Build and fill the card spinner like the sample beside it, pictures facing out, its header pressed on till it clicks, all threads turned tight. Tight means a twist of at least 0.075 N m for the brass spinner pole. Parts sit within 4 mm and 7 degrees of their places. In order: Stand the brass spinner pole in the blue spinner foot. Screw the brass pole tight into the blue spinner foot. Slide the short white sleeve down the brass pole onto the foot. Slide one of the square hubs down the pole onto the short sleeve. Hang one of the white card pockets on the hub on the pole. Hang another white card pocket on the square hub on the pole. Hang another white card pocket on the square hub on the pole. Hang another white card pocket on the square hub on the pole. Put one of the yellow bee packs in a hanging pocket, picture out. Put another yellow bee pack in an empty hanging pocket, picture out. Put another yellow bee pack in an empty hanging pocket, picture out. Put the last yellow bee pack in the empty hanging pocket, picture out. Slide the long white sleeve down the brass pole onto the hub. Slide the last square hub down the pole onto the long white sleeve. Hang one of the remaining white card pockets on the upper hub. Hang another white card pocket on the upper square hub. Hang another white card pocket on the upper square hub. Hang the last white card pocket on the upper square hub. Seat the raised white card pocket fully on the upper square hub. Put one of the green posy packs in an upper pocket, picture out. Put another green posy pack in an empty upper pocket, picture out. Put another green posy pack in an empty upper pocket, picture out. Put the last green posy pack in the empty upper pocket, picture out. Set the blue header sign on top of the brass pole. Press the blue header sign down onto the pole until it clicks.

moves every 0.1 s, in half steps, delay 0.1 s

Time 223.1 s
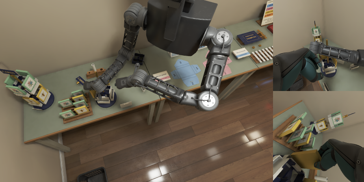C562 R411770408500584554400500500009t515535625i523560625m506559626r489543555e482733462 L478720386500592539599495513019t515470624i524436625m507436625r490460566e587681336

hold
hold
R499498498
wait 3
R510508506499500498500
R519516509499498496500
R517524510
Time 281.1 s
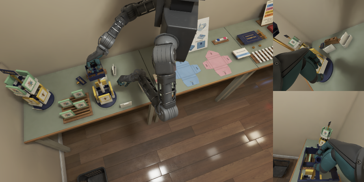C562 R429716410497593464400495496016t515530624i525559626m506563626r490543556e487687514 L471779418479597485594515469024t515473624i524434626m506434625r490460566e545717337

R500600500e518532497
R498608501
R500600500
R500578500
R500556500
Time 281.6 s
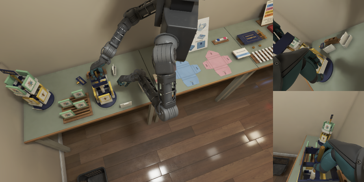C562 R429740410497593464400495496016t515530624i525559626m506563626r490543556e492696513 L472780418479597485594515469024t515473624i524434626m506434625r490460566e545717337

R498534501
R500520500
hold
R500502500
Rt501519494i498493497m499488494
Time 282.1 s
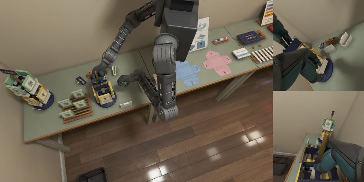C562 R428749410497593464400495496016t515530624i525559626m506563626r490543556e494699512 L471779418479597485594515469024t515473624i524434626m506434625r490460566e545717337

hold
Rt501515496i499495498m500491496
Rt500505499i500498500m500497499
R500502500t499499500i500501501m501502501
Rt499497500i500503500m500504500
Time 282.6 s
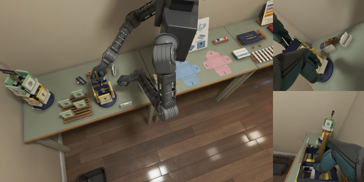C562 R428749411497593464400495496017t516529624i525559625m506563625r490543556e494699512 L471779418479597485594515469024t515473624i524434626m506434625r490460566e545717337

Rt499495500i500505500m500505500
Rt499492500i500512499m500507500r500498504
Rt500496500i499509500m500504500r500499505
Rt500499500i499505500r500499505
R501496502r500499505
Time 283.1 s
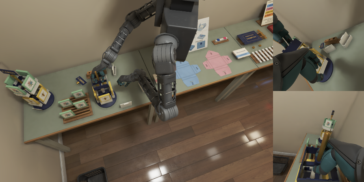C562 R428749411497593464400495496033t515522625i524570625m506571626r490542559e494699512 L472779418479597485594515469024t515473624i524434626m506434625r490460566e545717337

R500478508r500499505e491486513
R499456519r500499504
R493434535502500501500
R486430549
R466452567504502499500
